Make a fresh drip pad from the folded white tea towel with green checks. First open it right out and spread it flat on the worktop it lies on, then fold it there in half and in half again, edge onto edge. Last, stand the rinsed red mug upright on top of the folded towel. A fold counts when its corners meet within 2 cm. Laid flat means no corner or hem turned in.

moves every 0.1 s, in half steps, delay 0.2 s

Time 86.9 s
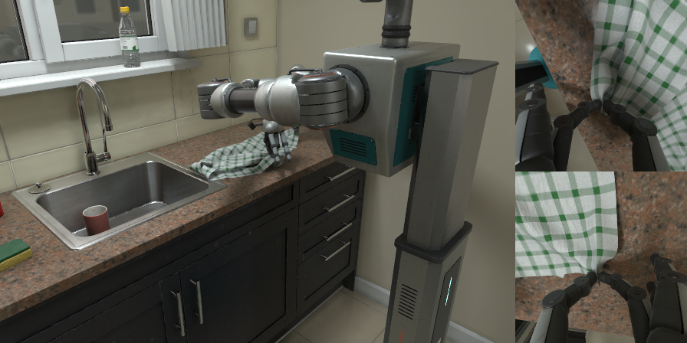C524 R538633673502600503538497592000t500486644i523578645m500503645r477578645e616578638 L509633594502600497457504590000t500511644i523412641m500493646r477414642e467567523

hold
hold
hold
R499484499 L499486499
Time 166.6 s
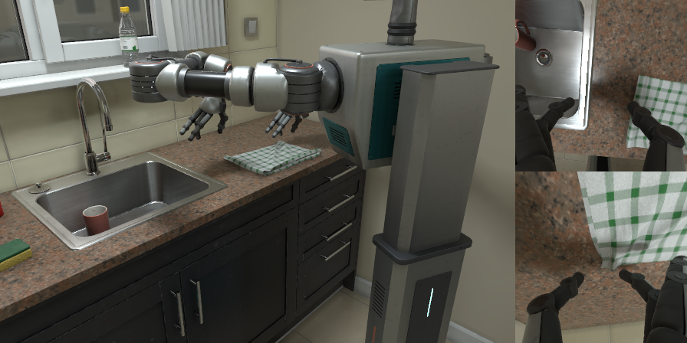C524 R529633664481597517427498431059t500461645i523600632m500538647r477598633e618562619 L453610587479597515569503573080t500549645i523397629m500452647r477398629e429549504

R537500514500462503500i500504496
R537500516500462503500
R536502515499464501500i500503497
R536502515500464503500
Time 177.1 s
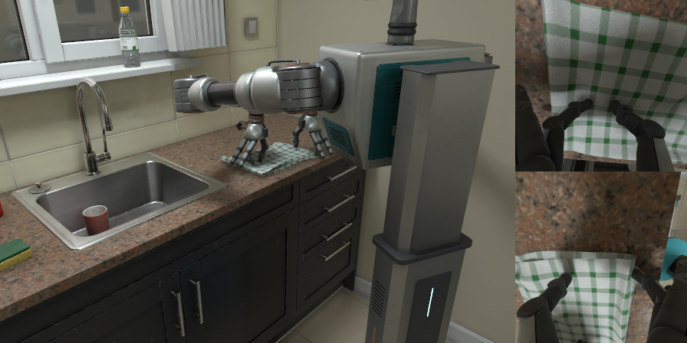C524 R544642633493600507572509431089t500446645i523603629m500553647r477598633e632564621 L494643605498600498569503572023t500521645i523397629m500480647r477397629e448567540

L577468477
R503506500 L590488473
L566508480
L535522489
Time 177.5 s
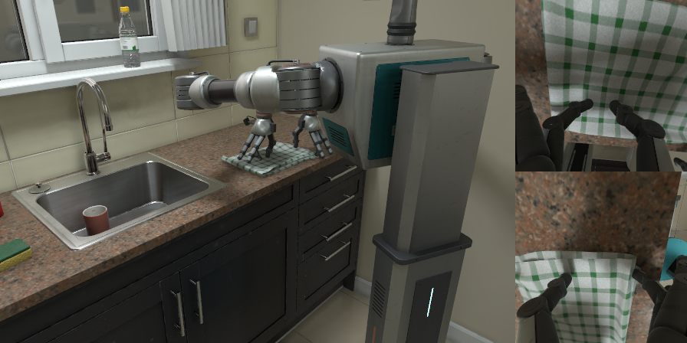C524 R544642632493600507572509431090t500446645i523603629m500553646r477598633e632564621 L506637601498600498569503572024t500522645i523397629m500480647r477397629e451565544

L513526496
Rm500503501 L503524500
L500518500
Rm500502501 L499514501
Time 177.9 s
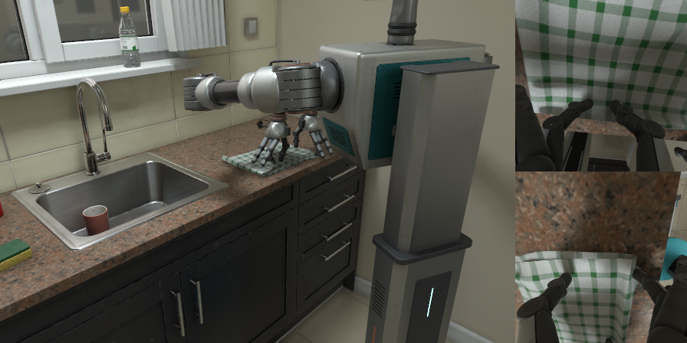C524 R544642633493600507572509431090t500446645i523603629m500554646r477598633e632564621 L513641599498600497569504572024t500522645i523397629m500480647r477397629e454568546

L496508499
R500508500 L491504494
L490504493t500500499
Rm500502500 L489506495
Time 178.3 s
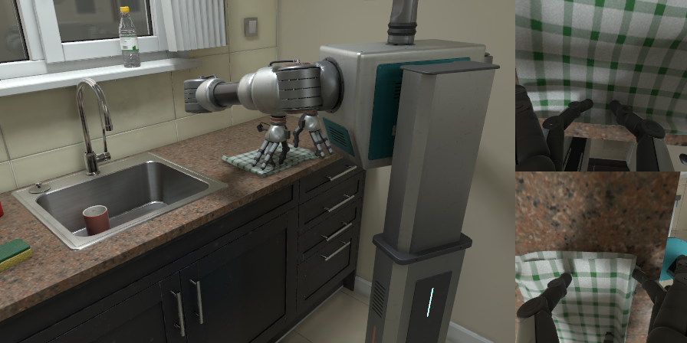C524 R545642633493600507572510431090t500446645i523603629m500553647r477598633e632564621 L513643599498600498569503572024t500522645i523397629m500480647r477397629e453569545

L490506493m500499500
L489504492
L489504492
L490504493
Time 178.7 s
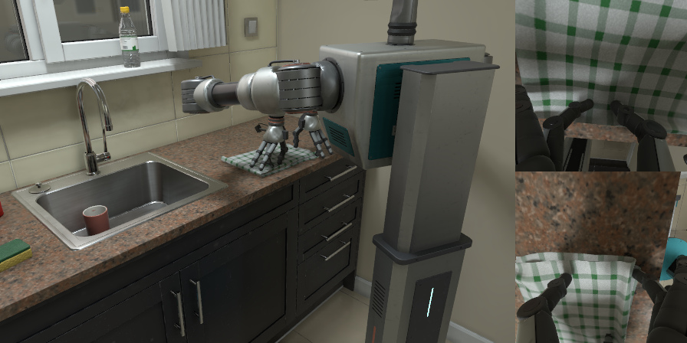C524 R545642633493600506572509431090t500446645i523603629m500554647r477598633e632564621 L511643597498600498569503572024t500523645i523397629m500481646r477397629e452569544

L493504496t500498500m500498500
Rm500501500 Lm500497500
Lm500497501
Lt500499500m500499501
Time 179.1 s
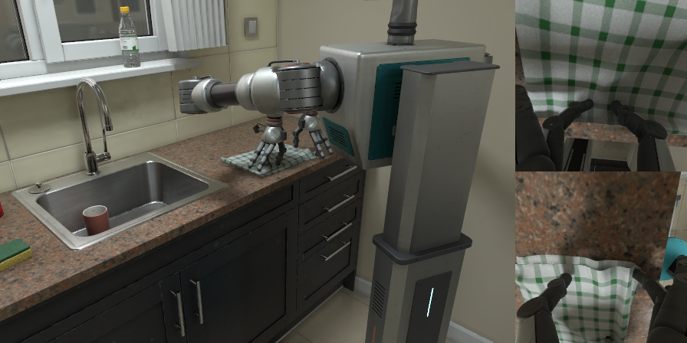C524 R545642633493600506572509431090t500446645i523603629m500554647r477598633e632564621 L510643596498600498569503572024t500523645i523397629m500481646r477397629e451569543

Lt500496499i500501501m500506499r500503502
R500506500 L499502499t500494498i500505504m500509497r500506505
R503498497 L499496499i500508506m500507498r500506505
R506490497e509488503 L497488500t500496499m500503499r500506504
R506480497 L499476501t500499500i500506505m500499501r500506504
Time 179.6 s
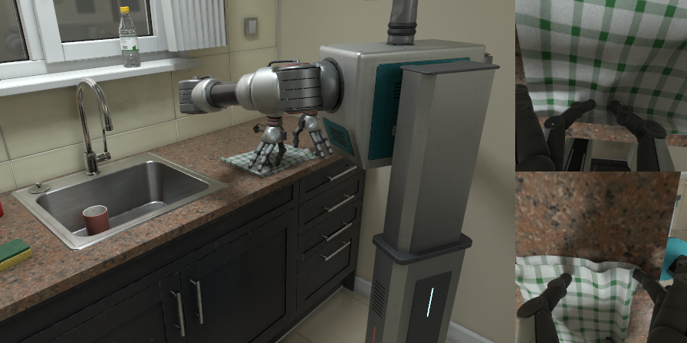C524 R545642632493600507572510431091t500446645i523603629m500554647r477598633e632564621 L510643596498600497569503572014t500519643i523404634m500487644r477403633e451568543

R503468497t500502500m500497500r500505496 L500464500t500501501i500505504m500498501r500504503
R497460503500502500500t500508500m500492500 L493444496t500509502i500502501m500489503r500499500
R490458510499504499500t500502500m500499500 L480428492501500501500t500524503i500495496m500473503r500495497
R486474520497508497500t500504500i500498502m500494500r500500499 L453436482504500504500t500533501i500490492m500464501r500492494
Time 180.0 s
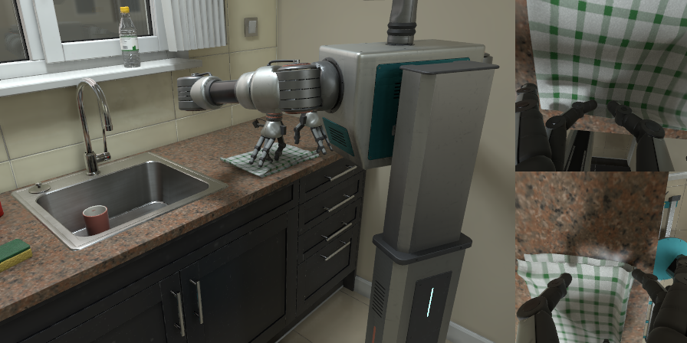C524 R545636632493599507571510430086t500448645i523603629m500552647r477601631e633560622 L509635596498600498569503572018t500520644i523408638m500484646r477407636e449564542

R483494526496514496500t500498500i500501500m500498500r500501499 L427456472504500507500t500529499i500490492m500470499r500493494
R484506529494516494500t500501500m500495500r500501499 L415468468504500507500
R481508529493516496500t500503500m500495500 L412468468506500506500m500493499
R482508530493518496500m500495500 L412470465507500507500i500499499
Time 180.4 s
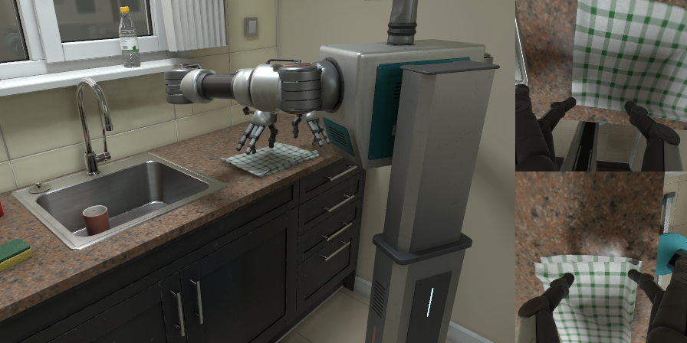C524 R542633638496600504564505423080t500449645i523603629m500547647r477603629e628558621 L493623589493600502569503572086t500552645i523398629m500448647r477398630e440557531

R485508530494518494500t500504500 L412468465506500508500t500502500
R485508530494516494500 L412468465506500508500
R485508527496516496500t500503500i500501499 L416470466506500508500e472478423
R488506521497514497500 L433476474e482482441
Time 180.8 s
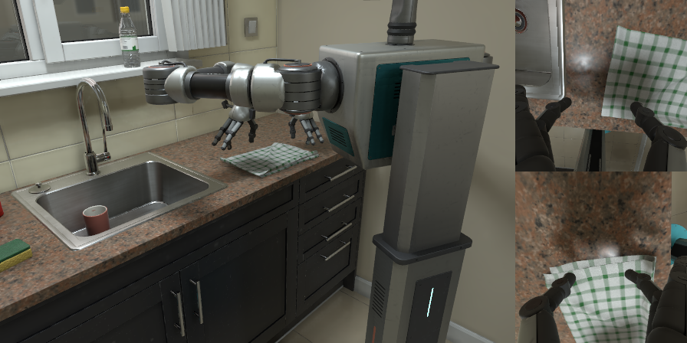C524 R538635644500600499554499416073t500453645i523602630m500543647r477603629e619560619 L476616582488599507569503572089t500554645i523397629m500448647r477398629e432553513

R493504516497510497500t500501500i500500499m500495500r500499501 L454484481503500503500
R496502510t500504500i500498501m500489499r500495504 L477492492
Rt500499500i500501499m500500499r500500501
Rt500501499i500502498m500504500r500501499
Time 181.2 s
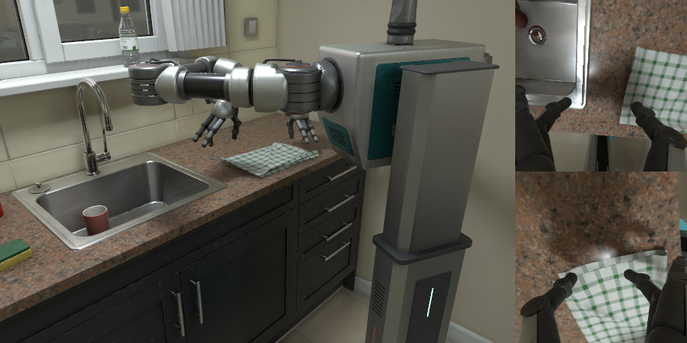C524 R536636647502600496548496412066t500455645i523599632m500539647r477602630e614561617 L465612578486599510569503572090t500555645i523397629m500448647r477398629e429551502

Ri500505496
R500500500500502500500t500502500m500502501
R492500503499516504500
R485498507496528507500i500503497
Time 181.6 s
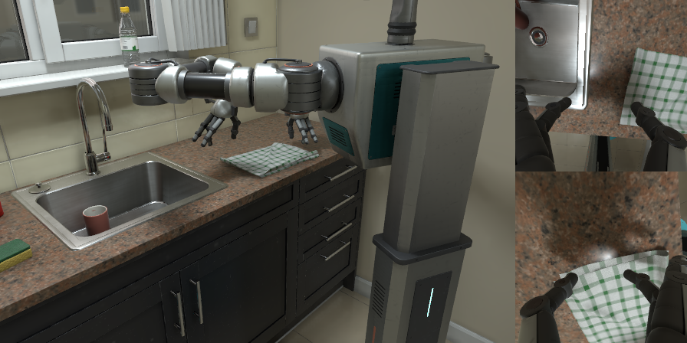C524 R536636647502600497547496412069t500456645i523600632m500542647r477602629e614561617 L465612578486599509569503572090t500555645i523397629m500448647r477398629e429551503

R483498509494534509500e496500499
R482498507494536509500i500502498e496500499
R482498507494536509500i500503497e496502499
R482498507493534510500
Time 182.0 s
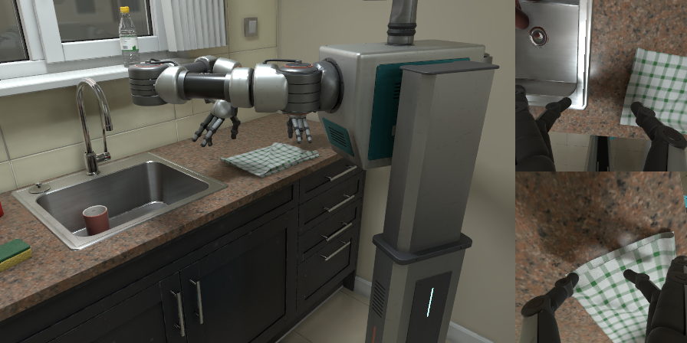C524 R533635649495600493525495403067t500457645i523600631m500542647r477602629e612562617 L465613578486599509569503572090t500555645i523397629m500448647r477398629e429551503

R483498509493534510500
R483498509494536509500
R483498509494536509500
R482498507494536509500
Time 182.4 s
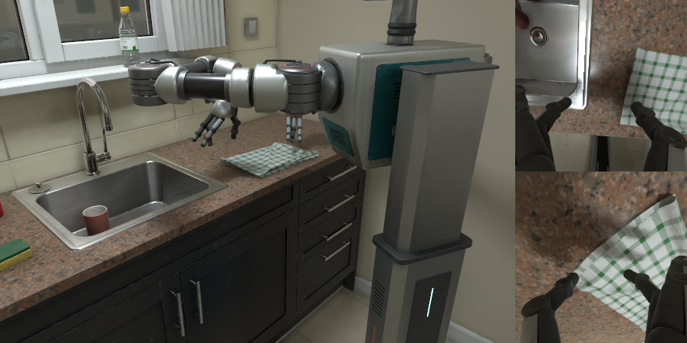C524 R528635650486599491499491400067t500457645i523600631m500542647r477602629e612563617 L465612578486599509569503572090t500555645i523397629m500448647r477398629e429551503

R482498507494534509500
R482498507494534509500
R482498507494536509500
R485498507494536509500e510500501
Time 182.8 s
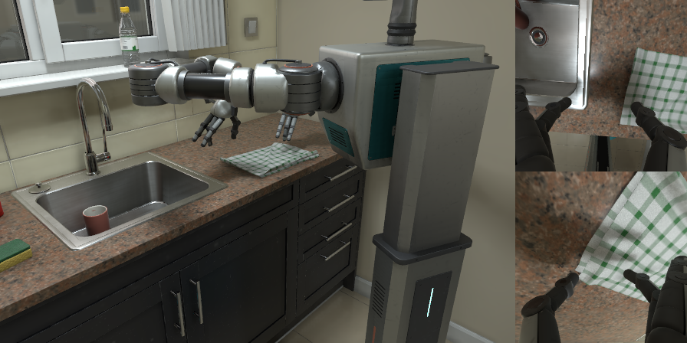C524 R524634652477597492473485405067t500457645i523600631m500542647r477602629e612565616 L465612578486599509569503572090t500555645i523397629m500448647r477398629e429551503

R483498506496534510500e507498504
R483498506494532509500
R486498506496526507500
R490500504497518506500
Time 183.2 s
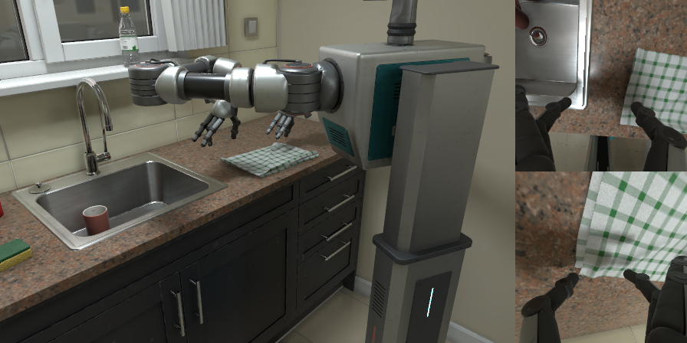C524 R520634654469595495450479416067t500457645i523600631m500542647r477602629e613565617 L465612578486599509569503572090t500555645i523397629m500448647r477398629e429551503

hold
hold
R500500500500500500500
hold
